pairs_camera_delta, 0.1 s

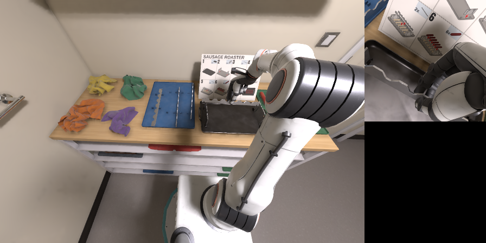R 308 -129 802, -9 81 58, 2 -58 82, 0, tips 21 59 176, 33 78 178, 8 80 177, -14 60 80, -31 59 73. Base. Head 3 53. Camera 1535, 0 -60 -80

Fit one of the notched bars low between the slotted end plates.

position x=+1 y=-3 z=-5 rotation rx=+6.9 ry=+1.6 rz=-1.2 thumb thumb_x=+2 thumb_y=+15 thumb_z=-5 index index_x=-2 index_y=-9 index_z=-3 middle middle_x=+0 middle_y=-6 middle_z=-3 ring ring_x=+0 ring_y=+1 ring_z=-1 little little_x=+1 little_y=-1 little_z=+0 | base forward=+0 left=+0 turn_left=+0.0
